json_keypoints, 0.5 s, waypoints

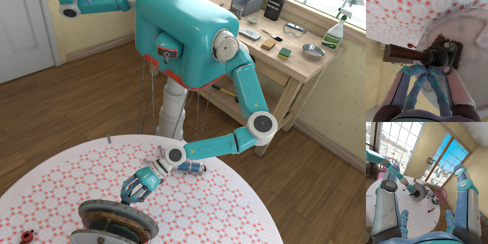R 380 -144 630, 31 95 -7, 91 -32 -27, 126, tips 0 -73 123, 72 0 123, 0 72 123, -72 0 123. L 594 367 166, 84 -15 -53, -29 70 -65, 5, tips 0 11 122, 12 0 122, 0 -7 120, -7 0 120. Camera 856 741 986, -56 -43 -70, -70 70 13
{"right": {"points": [342.4, -258.1, 638.2, 313.2, -121.1, 649.6, 446.0, -167.5, 610.0], "thumb": [0.0, -72.5, 123.2], "index": [72.4, 0.0, 123.3], "middle": [0.0, 72.4, 123.3], "ring": [-72.4, 0.0, 123.3]}, "left": {"points": [493.6, 384.5, 229.4, 590.3, 375.4, 157.9, 597.5, 357.9, 174.1], "thumb": [0.0, 10.9, 121.8], "index": [11.6, 0.0, 122.4], "middle": [0.0, -7.4, 119.9], "ring": [-7.1, 0.0, 120.0]}}

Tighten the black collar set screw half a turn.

{"right": {"points": [342.5, -258.2, 638.1, 313.3, -121.3, 649.5, 446.1, -167.7, 610.0]}, "left": {"points": [493.4, 384.7, 229.4, 589.6, 376.4, 156.6, 597.6, 356.1, 175.3], "thumb": [0.0, 13.5, 122.2], "index": [13.7, 0.0, 122.4], "middle": [0.0, -9.6, 120.2], "ring": [-9.4, 0.0, 120.3]}}
